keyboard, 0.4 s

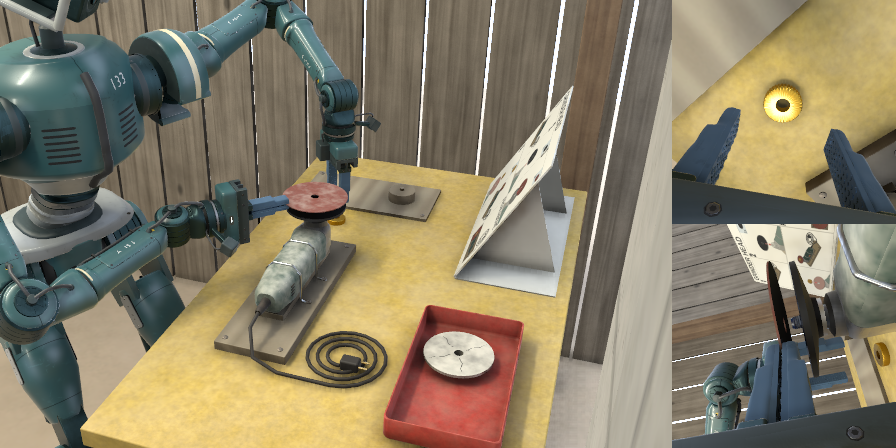R -100 712 1333, 90 0 43, 0 100 0, 0. L 6 780 1523, -1 100 -1, 32 0 -95, 67. Base. Camera 858, 0 49 87, 100 0 0

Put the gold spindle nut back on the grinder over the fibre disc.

R> x1 L> f14 x8
